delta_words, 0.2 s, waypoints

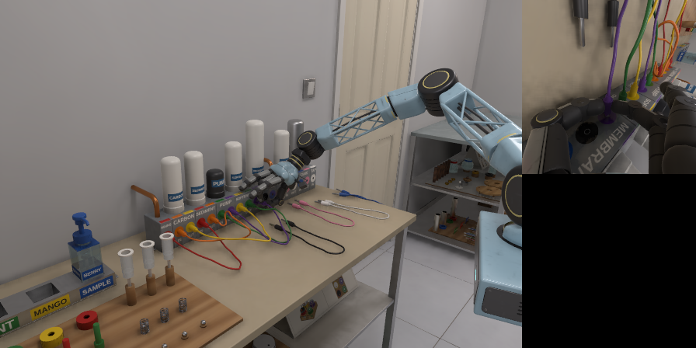R 4 565 1319, -64 68 -35, -48 -72 -50, 8, tips 0 -18 157, 30 94 176, 0 13 160, -30 94 176. Base. Camera 1415, 0 33 95, 100 0 0

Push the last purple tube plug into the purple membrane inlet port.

R left 2 up 1 away 3 tipaway 0 close 8t500518489i500500500m500472480r500500500 B500500500
